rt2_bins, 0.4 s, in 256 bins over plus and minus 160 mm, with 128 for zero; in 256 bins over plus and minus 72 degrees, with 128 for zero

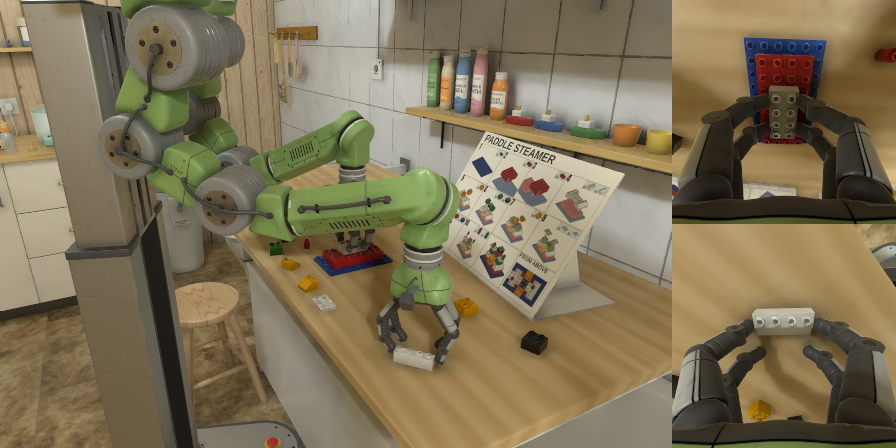R 425 -323 881, 0 0 -100, -87 50 0, 63, tips 18 -39 147, 18 39 146, -18 31 147, -18 -31 147. L 371 46 910, 0 0 -100, -33 95 0, 24, tips 19 19 146, 18 -21 145, -18 -21 146, -18 19 146. Base. Camera 221 -983 1360, 10 93 -36, 99 -11 -2

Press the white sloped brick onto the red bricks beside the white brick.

0 128 128 128 128 128 128 129 128 128 128 128 128 129 128 122 128 128 133 128 128 128 125 128 128 128 236 128 128 128 128 128 128 128 128 128 128 128 128 128 128 128
